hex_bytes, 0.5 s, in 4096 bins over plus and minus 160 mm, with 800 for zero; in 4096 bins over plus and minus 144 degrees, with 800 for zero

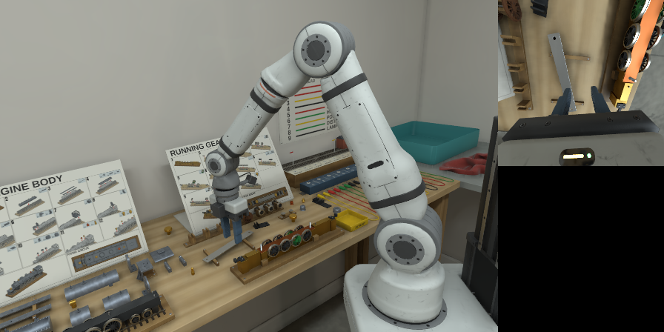R -88 478 791, 1 100 0, 69 -1 -73, 38. Base. Camera 1403, -3 33 94, 100 9 0

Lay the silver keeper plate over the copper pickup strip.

6E46759538007FA7D7A71800800800
